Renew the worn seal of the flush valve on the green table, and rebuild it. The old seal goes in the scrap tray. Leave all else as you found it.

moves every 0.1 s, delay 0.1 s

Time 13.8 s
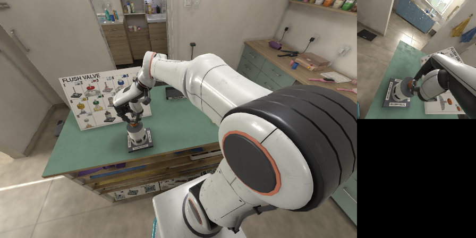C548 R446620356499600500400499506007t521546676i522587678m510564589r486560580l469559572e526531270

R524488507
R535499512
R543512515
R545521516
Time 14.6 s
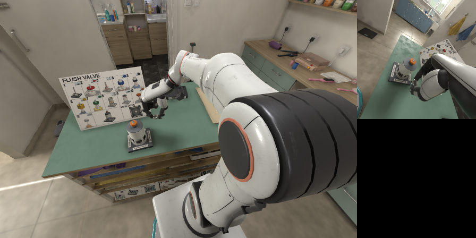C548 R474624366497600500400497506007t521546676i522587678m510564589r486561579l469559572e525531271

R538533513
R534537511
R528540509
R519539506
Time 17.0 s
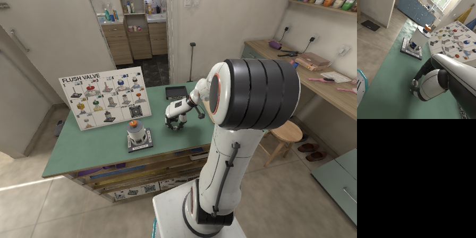C548 R495657373499600500400499506007t521546676i522587678m510564589r486561579l469559572e525533292

R501503499
R500499499
hold
hold
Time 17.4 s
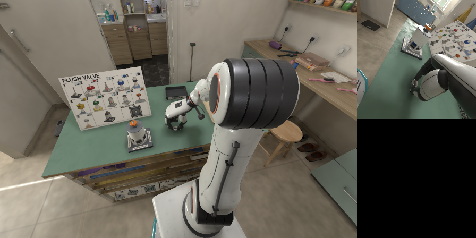C548 R495657373499600500400499506007t521547676i522587678m510564589r486561579l469559572e525533292

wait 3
Rt502519494
Rt501509498i501491498
Rt500499500i500501500
hold
R501498500t500499500i500501500
R501495500t500498500i500501500
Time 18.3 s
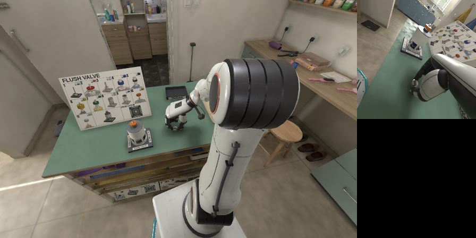C548 R495657373499600500400499506010t521544676i522589678m510564589r486561579l469559572e525533292

R500493499t500497500i500503500
R500488499t500490500i499510500m500500503r500499502l500499502
R499484499500501499500t500486500i499514500m499498511r500497509l501497507
R496481498502504494500t500488500i500512500m499499508r500498506l501498505
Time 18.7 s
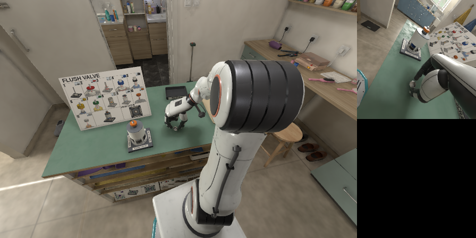C548 R495653373499600500400499506020t521538677i521595678m510563590r486560580l469559573e525533290

R492480496504507488500t500493500m499501507r500498509l501498508
R486478494504508486500m500502505r500499507
R481477493504509486500m500499507r500499507l501499506
R479478493504509486500m500500503r500500503
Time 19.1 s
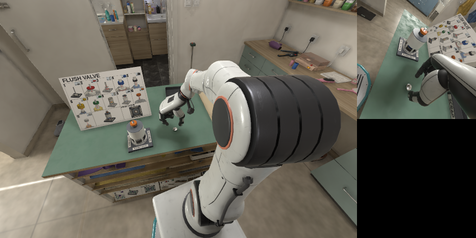C548 R492645372517599504403516517034t521529676i522605678m509563601r486558591l469556582e524531278

R477480492504509486500m500500502r500500501
R476481492503510486500m500500502l500500501
R475482492502511487500
R476483494501512489500
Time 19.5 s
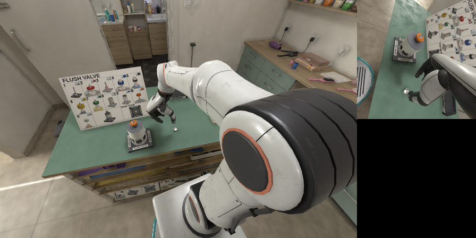C548 R483636369539592505412536532034t521528677i522605678m509562605r486558593l470555584e526531270

R476484494501513489500
R476485493500514491500
R476485493499516494500
R478485493499516499500
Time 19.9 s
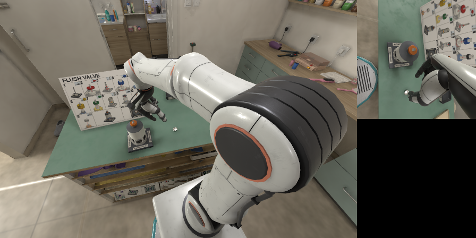C548 R471628365553584494429548552034t521528677i522605678m509562605r486558593l470555585e523531275

R479484493500516504500
R480483493502515508500
R480483493503513510500
R480484491504512512500
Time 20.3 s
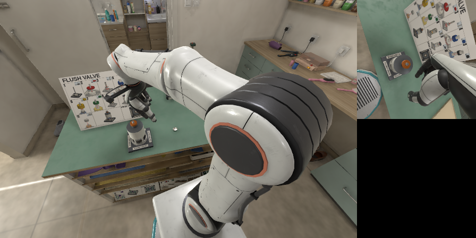C548 R462622362544588485438542566034t521528677i522605678m509562605r486558593l470555585e523531275

R481485491505511513500
R481485491506510513500
R481486490506510513500
R484489491507509513500
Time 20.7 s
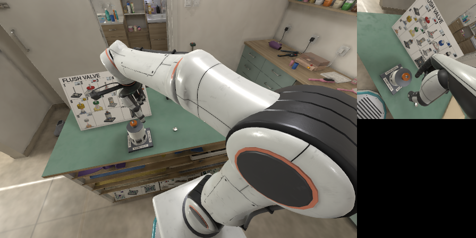C548 R452616358525596487444525579034t521528677i522605678m509562605r486558593l470555585e528531269

R487493492508509514500
R493498495509509513500
R499501496508508512500
R501501498505505507500
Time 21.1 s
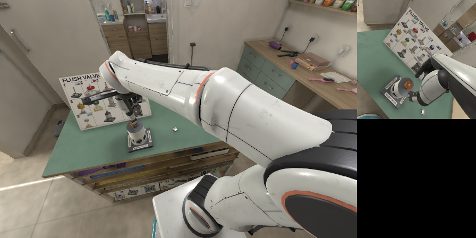C548 R446614356505600497453505588034t521528677i522605678m509562605r486558593l470555585e537533262

hold
hold
hold
R501500500
R501500500500500501500
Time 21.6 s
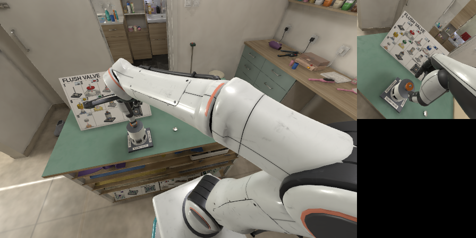C548 R446614356501600500455500589034t521528677i522605678m509562605r486558593l470555585e540534259

hold
R501499500500500500500
hold
hold
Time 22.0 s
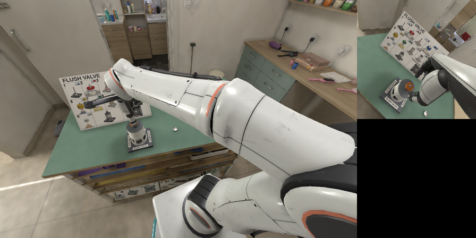C548 R446614356500600500455500589034t521528677i522605678m509562605r486558593l470555585e540534259

R501515500t500503500i499497500
R501528500t500505500i499495500
R501527500i500494500
R501517501t500504500i500494500
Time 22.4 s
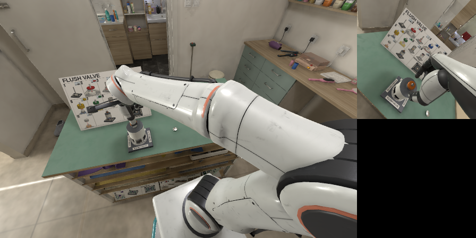C548 R446620356500600500455500589030t521531677i521603678m509562605r486558593l470555585e539533260

R501508500t500504500i500494500
Ri500494500
R501499500t500504500i500494500
Rt500504500i500493500
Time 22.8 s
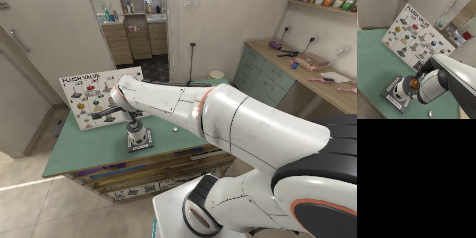C548 R446625356500600500455500589022t521536677i522596678m509562605r486558593l470555585e538533261

Rt500504500i500493500
Rt500504500i500493500
Rt500504500i500498499
Rt500501500
